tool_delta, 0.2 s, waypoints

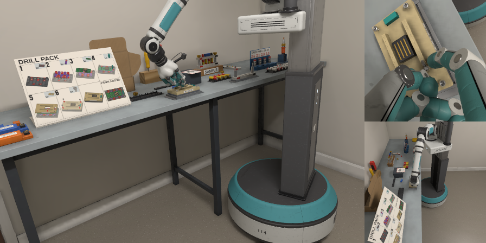R -40 299 1356, 44 82 37, -62 57 -53, 14, tips 0 12 130, 17 -6 146, -14 -18 85, 8 -6 110, -18 -6 147. Base. Camera 1183, -3 34 94, 100 8 0

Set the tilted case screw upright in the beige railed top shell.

R499502503500500500513t500515481i500500500m501501508r501493489l500500500 B500500500
